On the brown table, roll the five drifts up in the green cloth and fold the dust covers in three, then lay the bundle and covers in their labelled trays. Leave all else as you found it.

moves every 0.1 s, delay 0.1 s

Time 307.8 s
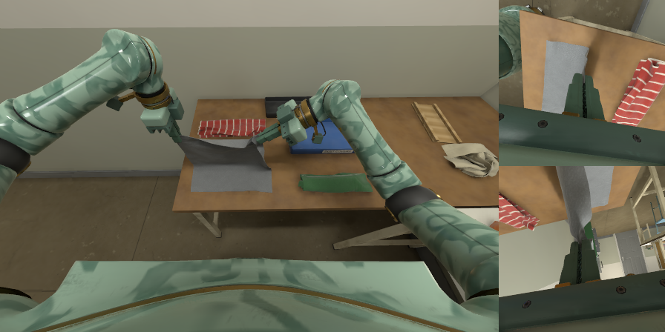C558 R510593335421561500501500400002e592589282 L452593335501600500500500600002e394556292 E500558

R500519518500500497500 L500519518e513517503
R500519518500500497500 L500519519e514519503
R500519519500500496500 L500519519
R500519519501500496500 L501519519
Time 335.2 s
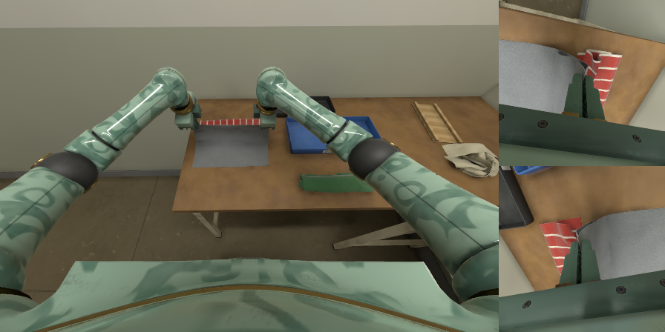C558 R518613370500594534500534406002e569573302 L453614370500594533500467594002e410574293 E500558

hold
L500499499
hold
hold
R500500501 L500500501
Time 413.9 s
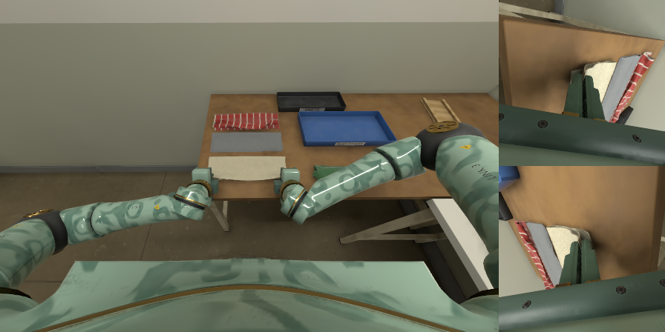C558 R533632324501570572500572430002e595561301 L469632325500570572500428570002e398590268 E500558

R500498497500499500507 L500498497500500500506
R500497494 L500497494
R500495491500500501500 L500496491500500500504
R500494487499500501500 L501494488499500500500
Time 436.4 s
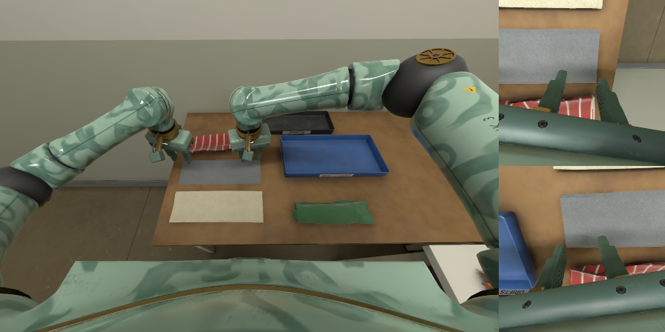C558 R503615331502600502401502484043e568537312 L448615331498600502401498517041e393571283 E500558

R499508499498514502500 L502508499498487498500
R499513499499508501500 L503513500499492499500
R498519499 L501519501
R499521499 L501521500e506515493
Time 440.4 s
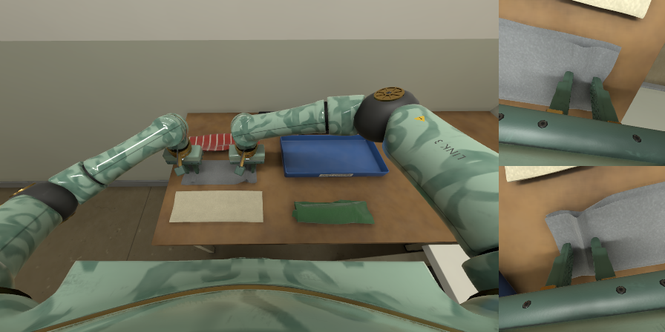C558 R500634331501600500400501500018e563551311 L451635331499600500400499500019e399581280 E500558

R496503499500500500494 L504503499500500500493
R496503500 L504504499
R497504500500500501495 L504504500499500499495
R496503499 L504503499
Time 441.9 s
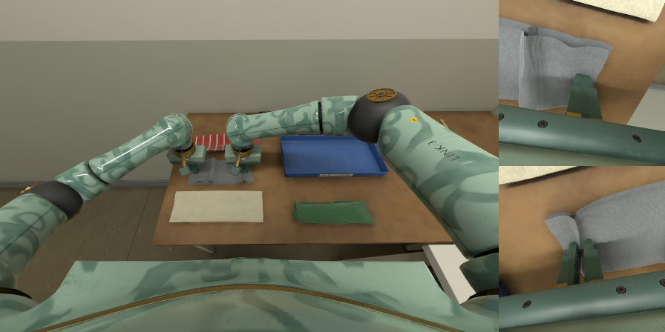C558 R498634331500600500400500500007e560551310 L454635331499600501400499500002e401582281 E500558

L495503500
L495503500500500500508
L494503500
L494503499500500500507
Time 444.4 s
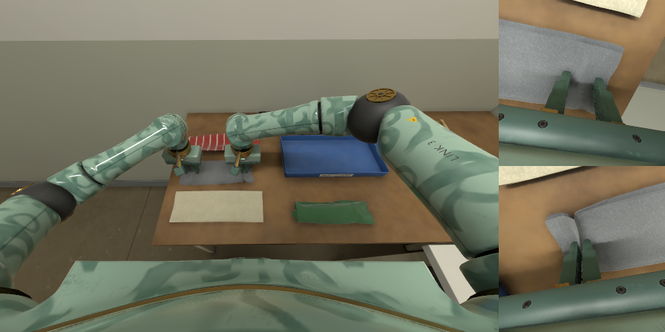C558 R497634331500600500400500500004e560551310 L450635331498600500400498501025e399581280 E500558

L503504499499500500494
L503504499
L502504499500500501493
L503504499
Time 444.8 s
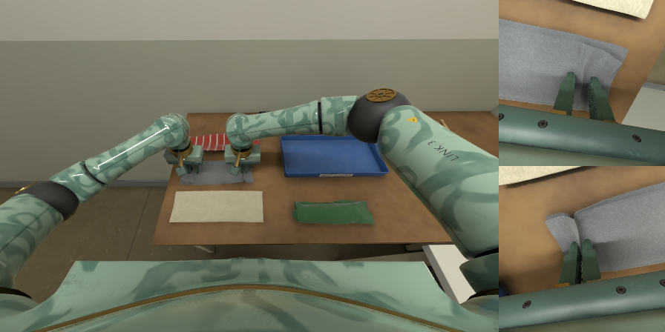C558 R497634331500600500400500500004e560551310 L452635331498600500400498501013e400581281 E500558

L502504499500500500496
L502504500
L502504500499500501495
L503504499
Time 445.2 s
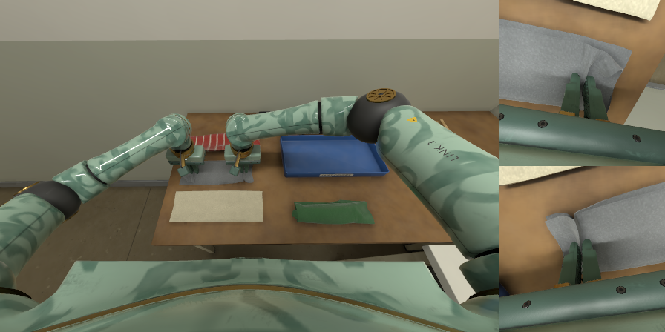C558 R497634331500600500400500500004e560551310 L453635331498600500400498501002e400582281 E500558

hold
L501503499500500500500
hold
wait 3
L499504499500500500510
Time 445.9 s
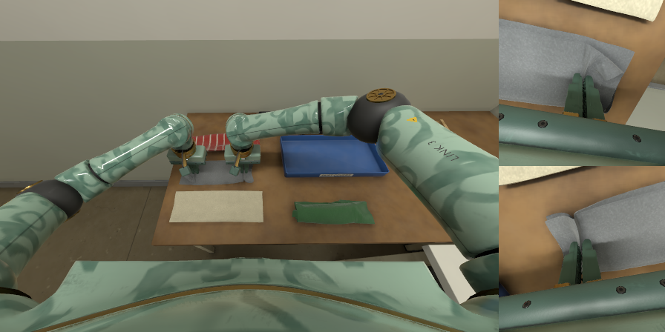C558 R497634331500600500400500500004e560551310 L453635331497600500400497501002e401582282 E500558

L498504499500500499506
L497504499499500499503
L495503500
L495503500500500500513
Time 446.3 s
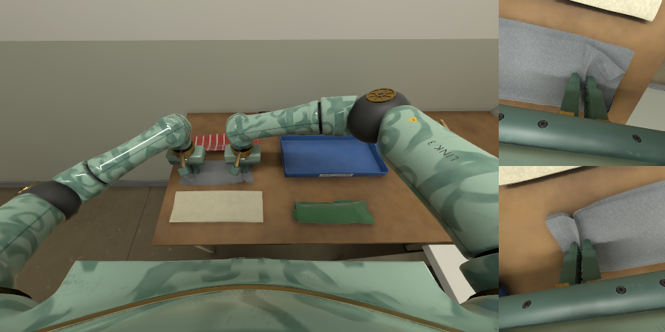C558 R497634331500600500400500500004e560551310 L453635331499600500400499501014e400582281 E500558

L495503499
L495503499500500501508
L495503500
L496503500499500500507
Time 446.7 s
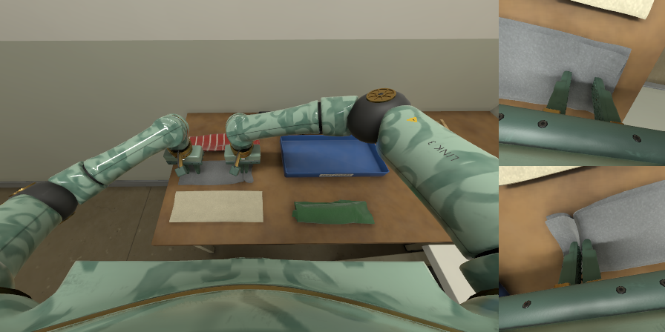C558 R497634331500600500400500500004e560551310 L451635331499600501400499501029e399581280 E500558

L495503499
L495504499500500501508
L495503499
L495503499
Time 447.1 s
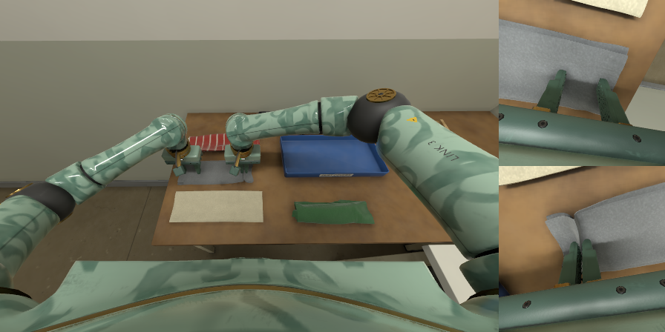C558 R497634331500600500400500500004e560551310 L450635331499600501400499501043e398581280 E500558

hold
L497504500
L497505500
hold
hold
L497506500
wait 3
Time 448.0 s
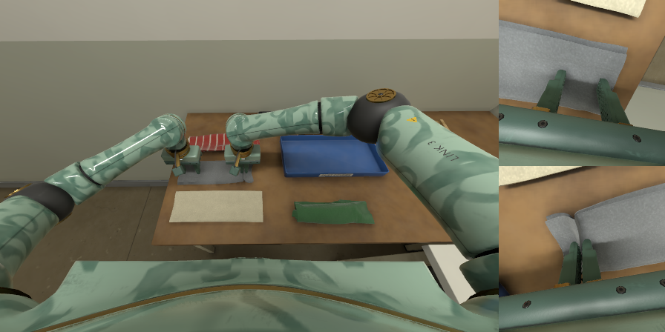C558 R497634331500600500400500500004e560551310 L449635332499600500400499501043e398581280 E500558

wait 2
L497505500500500500500
L498506500500500500493
L500506500
L502506499499500500492
L503506499
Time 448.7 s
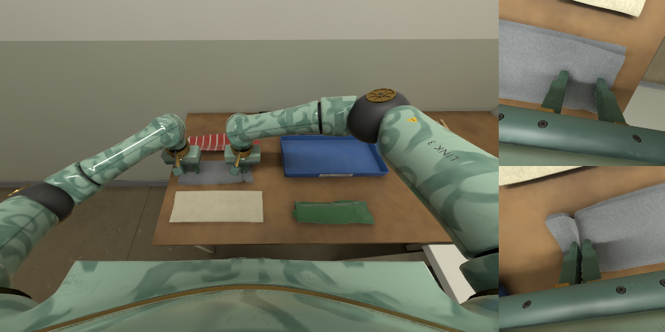C558 R497634331500600500400500500004e560551311 L449635332499600501400499501036e398581280 E500558

L504505499500500500492
L505506499
L504506499499500500492
L505505499
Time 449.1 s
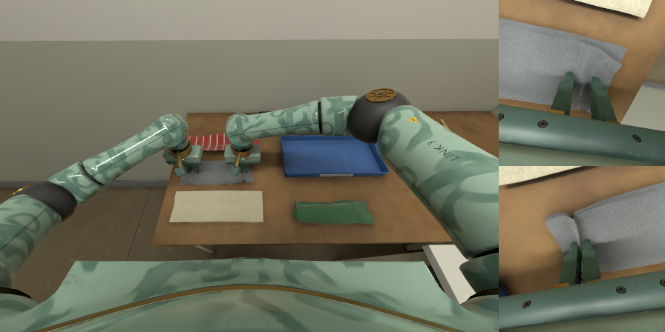C558 R497634331500600500400500500004e560551310 L451635332499600501400499501022e399581280 E500558

L504506499500500500494
L505506499
L504506499499500500495
L505505499
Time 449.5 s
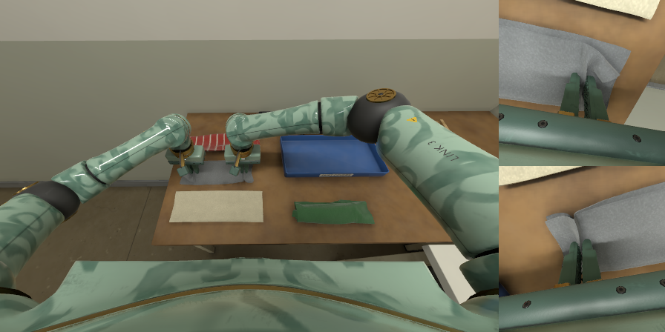C558 R497634331500600500400500500004e560551311 L453635332499600501400499501008e400582281 E500558

L503505499
L502506499
hold
hold
L502505499
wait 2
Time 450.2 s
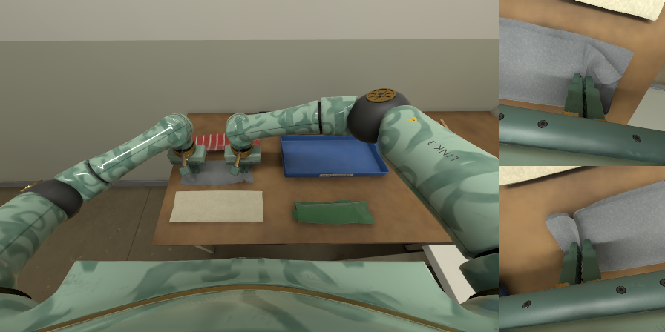C558 R497634331500600500400500500004e560551310 L454635332499600500400499501002e401582282 E500558

hold
L501505499500500499500
L501504499500500497500
L501504499500500497512
L501503499
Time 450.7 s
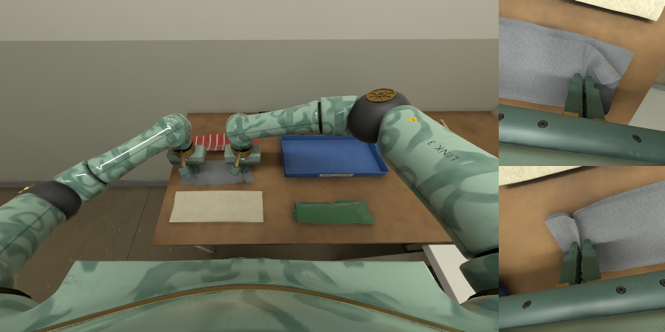C558 R497634331500600500400500500004e560551310 L454635332501600501400501501002e401582281 E500558

hold
L500504499
L500504499499500500515
hold
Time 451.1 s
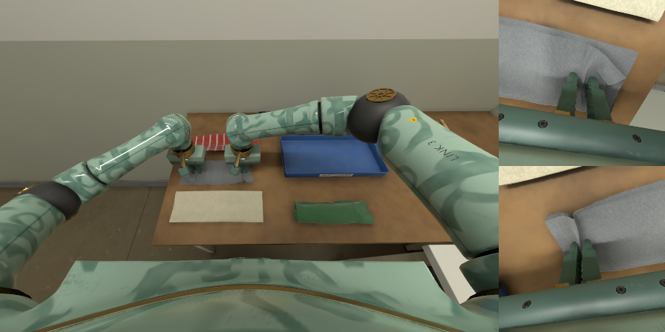C558 R497634331500600500400500500004e560551310 L455635331502600501400502501027e400582281 E500558

hold
hold
L499504499500500500515
hold
hold
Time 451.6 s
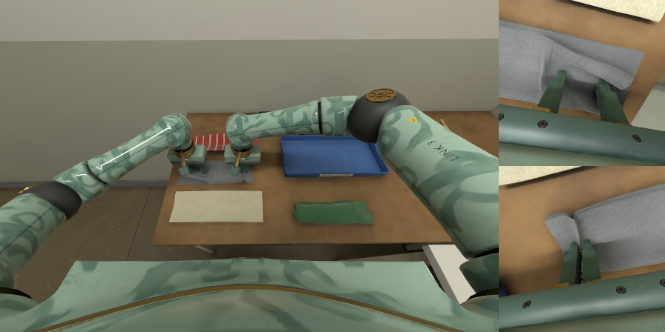C558 R497634331500600500400500500004e560551310 L455635331502600500400502501043e401582281 E500558

hold
L499504499499500500515
hold
hold
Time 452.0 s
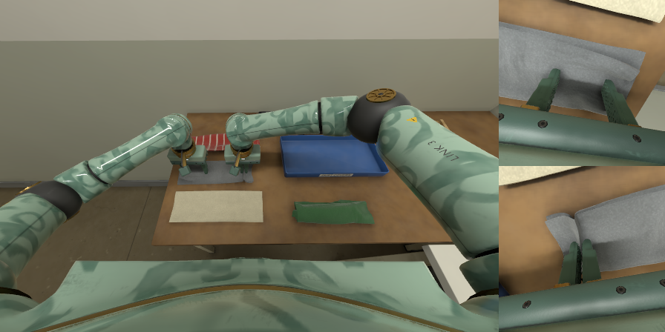C558 R497634331500600500400500500004e560551310 L455635331501600500400501501058e401582281 E500558

hold
L498504500500499500516
hold
L498504499
hold
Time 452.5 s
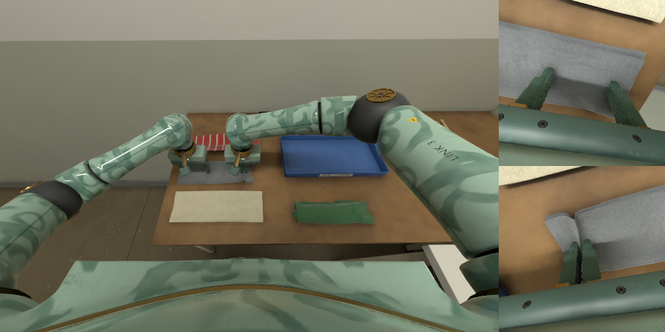C558 R497634331500600500400500500004e560551310 L455635331501600500400501500073e401582282 E500558

L498504499500500499515
hold
hold
L497504499
L497504499499500500500
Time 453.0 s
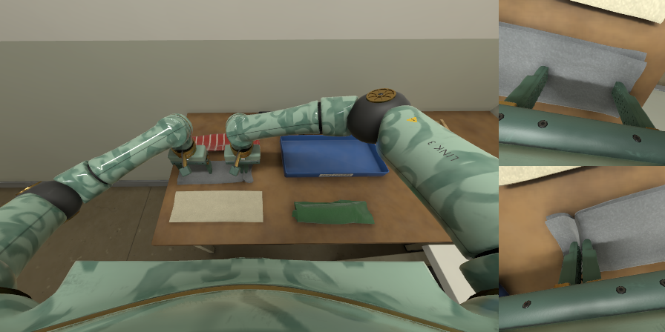C558 R497634331500600500400500500004e560551310 L455635331501600501400501500087e401582281 E500558

L497504500499500501500
L498503500499500502500
L498503500500500501500
hold
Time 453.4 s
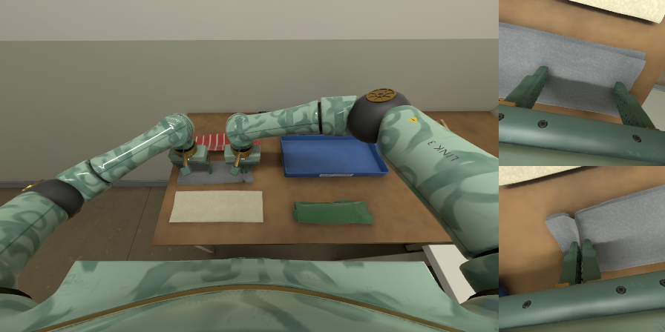C558 R497634331500600500400500500004e560551310 L455635331499600500400499501088e401582282 E500558

hold
L498504500
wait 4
L498503500500500499492
L499503500
L501504499499500500493
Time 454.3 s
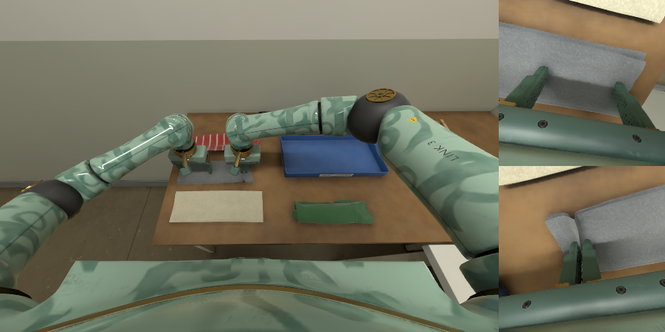C558 R497634331500600500400500500004e560551310 L455635331500600501400500501080e401582282 E500558

hold
L502503499500500499492
L503503499
L502503499500500500492
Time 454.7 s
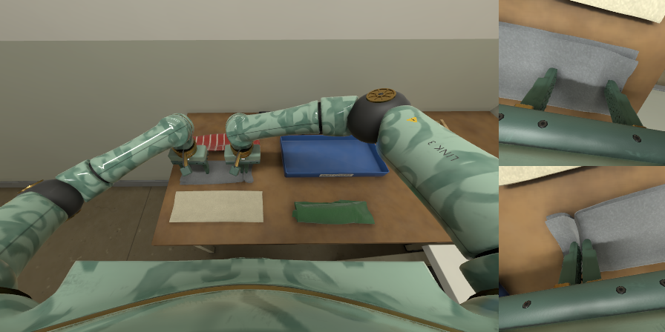C558 R497634331500600500400500500004e560551310 L455635331500600500400500501065e401582282 E500558

L503503500
L502503500499500499497
L501503499499500499490
hold
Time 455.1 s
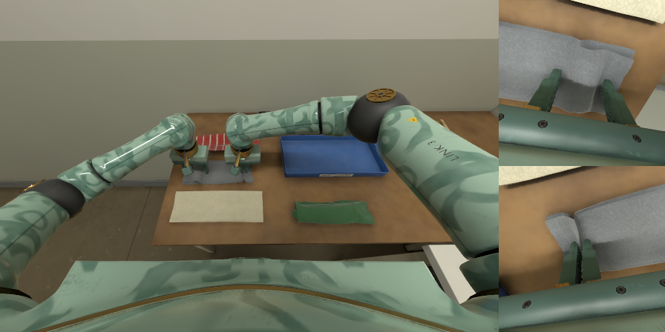C558 R497634331500600500400500500004e560551310 L456635331500600500400500501055e402582282 E500558

L501504499500500499509
hold
hold
hold
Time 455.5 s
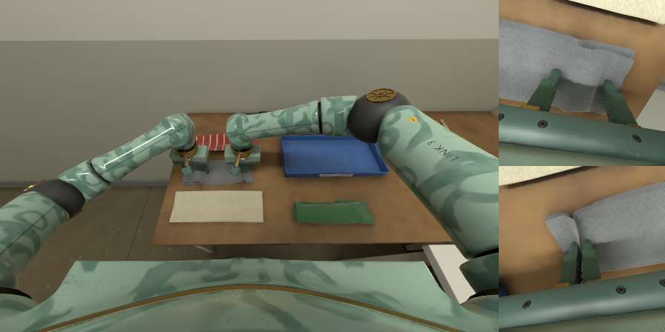C558 R497634331500600500400500500004e560551310 L456635331500600500400500501057e402582282 E500558

hold
hold
L500503500500500500500
L500503500500500500490
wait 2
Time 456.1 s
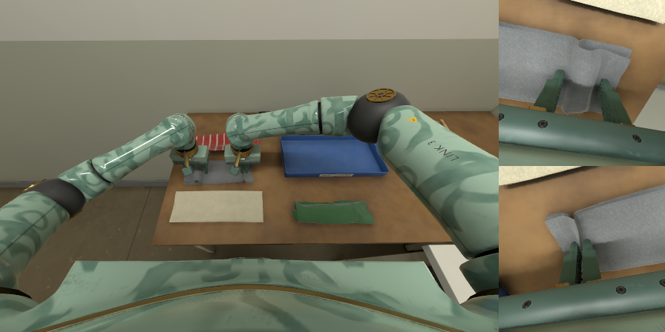C558 R497634331500600500400500500004e560551310 L456635331500600500400500501047e402582282 E500558

L500504499
L500504499500500500490
L500503499
hold
hold
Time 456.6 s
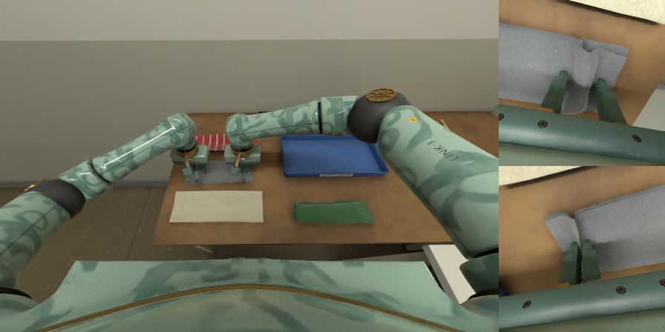C558 R497634331500600500400500500004e560551310 L456635331500600501400500501037e402582282 E500558

L500504499499500499490
hold
hold
hold
L500503500500499500490
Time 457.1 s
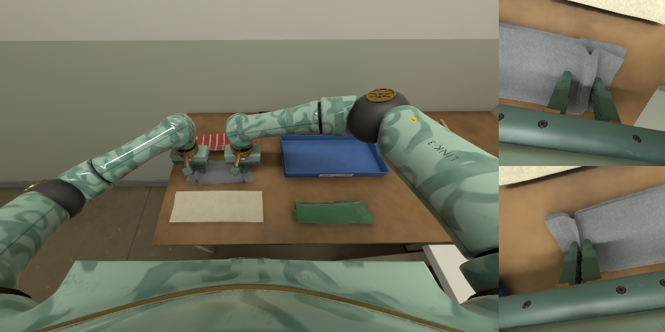C558 R497634331500600500400500500004e560551310 L457635331500600500400500501028e402582282 E500558

hold
hold
L499504499
L499504499500500501490
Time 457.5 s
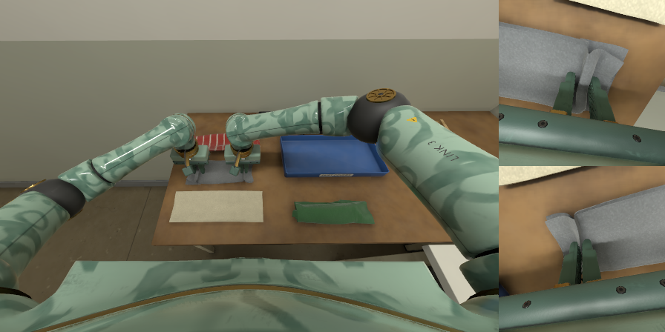C558 R497634331500600500400500500004e560551310 L457635331501600500400501500019e402582282 E500558

hold
L499503500
hold
L499504500499500500494
L499504500500500500494
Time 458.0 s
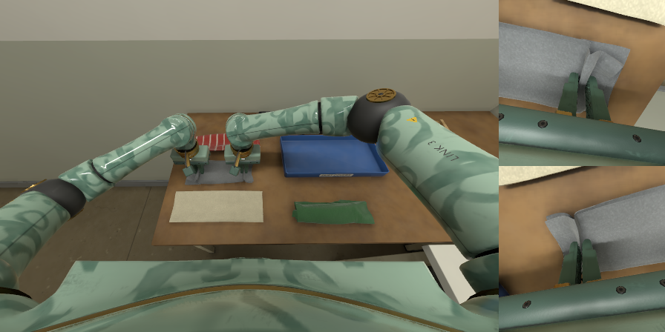C558 R497634331500600500400500500004e560551310 L457635331500600500400500500012e402582282 E500558

L498503500500500501495
L498503500500500501495
hold
hold
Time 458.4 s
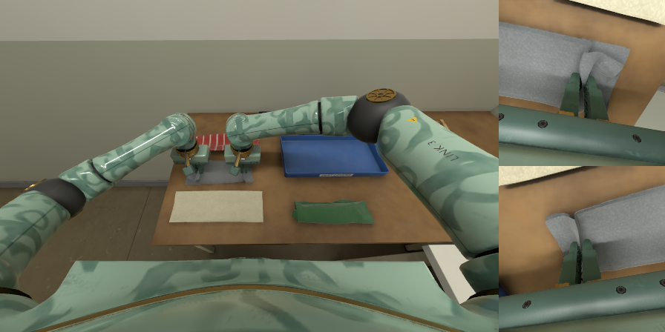C558 R497634331500600500400500500004e560551310 L457634331501600500400501500008e402582283 E500558

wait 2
R501501500 L498503499
R501499500 L498501499
R501495500 L499498500
R501491500 L499494500
R500487501 L500489499
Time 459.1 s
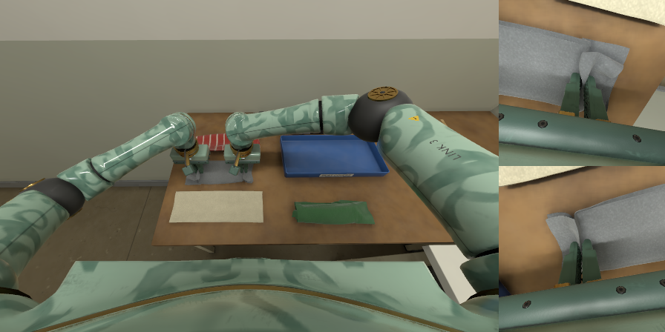C558 R497633331500600500400500500004e560551310 L457633331501600500400501500008e402581282 E500558

R500485501 L500487499500500502500
R500487500500500500500 L500488500
R500489500 L500490500
R500492500 L500492499
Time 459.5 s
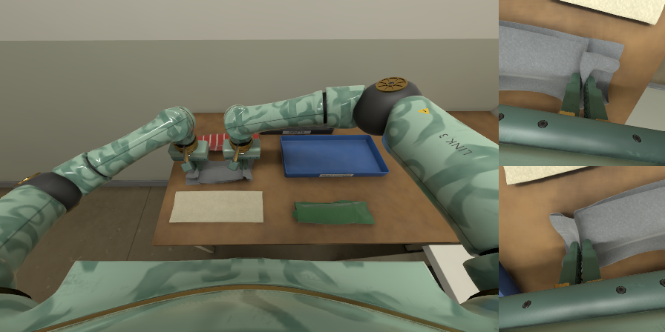C558 R497627331500600500400500500004e561547311 L458628331499600500400499500007e402579284 E500558

R500495499 L500495500
hold
R500499500
L500500499
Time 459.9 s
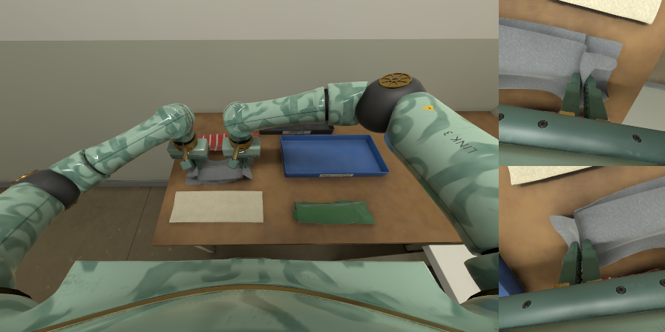C558 R497625331500600500400500500004e561546311 L458626331499600500400499500007e401578285 E500558

hold
hold
R500501499
R500503499 L500502499
R501505499 L499505499
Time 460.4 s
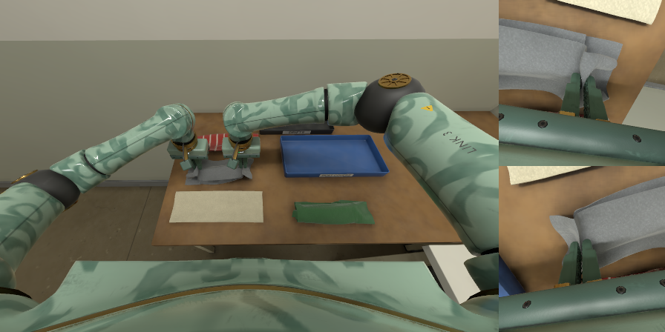C558 R497626331500600500400500500004e561546311 L458627331499600500400499500007e401578285 E500558

R501508499 L499507500
R501510500 L499508500
R502512499 L499509500500500500500
R502511499 L499509499
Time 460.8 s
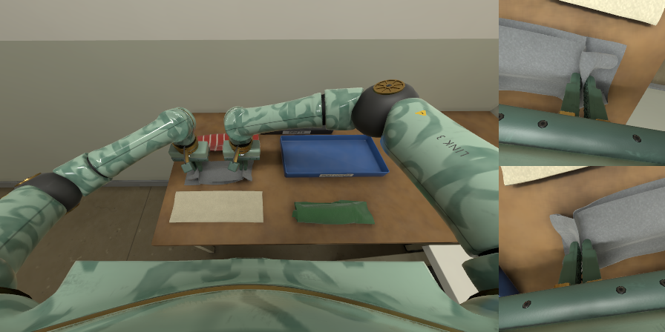C558 R497630331500600500400500500004e561548311 L457630331499600500400499500007e402579284 E500558

R502509499 L499508499500500500500
R501506499 L499505500
R501503500 L499503500
hold
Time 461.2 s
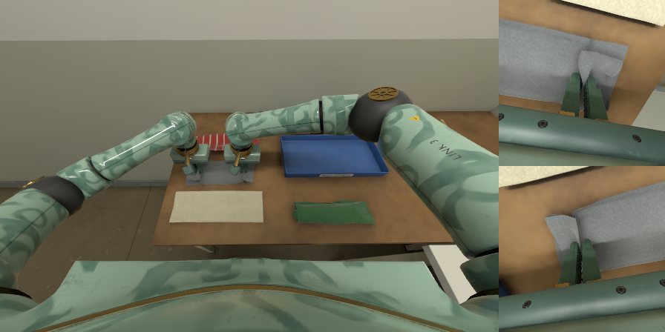C558 R497633330500600500400500500004e561551310 L457633331500600500400500500007e402581283 E500558

hold
R501500500
hold
L499500500500500500500
R501501500500500501500 L499501500500500498500
R501502500500500503500 L500502500500500497500
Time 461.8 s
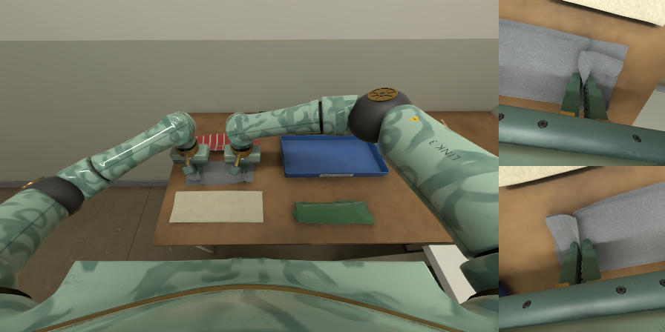C558 R497634331500600500400500500004e560551310 L457633331501600500400501500007e402581283 E500558

R501503500 L500502499500500498500
R501503500 L500502499
R501503500 L500503500
R501503500500500500510 L500502500500500500504
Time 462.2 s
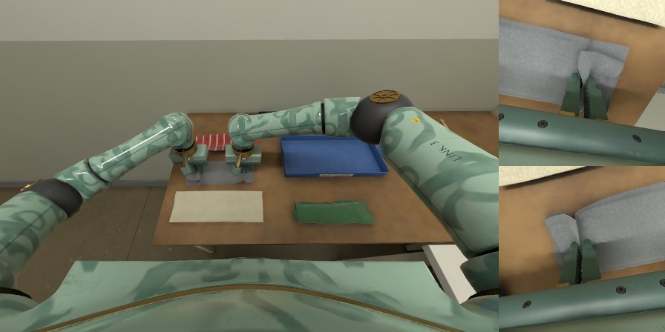C558 R497634331497600500400497500004e562552310 L457634331504600500400504500007e401581282 E500558

R502503500500500500505 L499500500
R503503500500500500505 L499499500500501500510
R503502500 L500500500
R503500500500500500511 L500502500500500500511
